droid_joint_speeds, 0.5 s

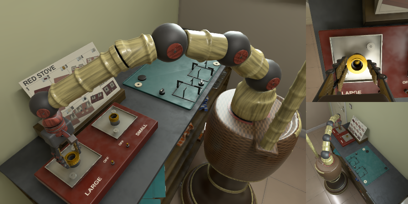R joints -34 51 14 50 0 64 49, 692 439 122, 0 0 -100, -26 -97 0, 56. Torso joints 257. Base. Camera 235 768 816, 24 -70 -67, -95 -31 -2

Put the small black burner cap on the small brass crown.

[0.00, 0.00, 0.00, 0.00, 0.01, 0.01, -0.01, 0.48, 0.000, 0.000, 0.000, 0.000]
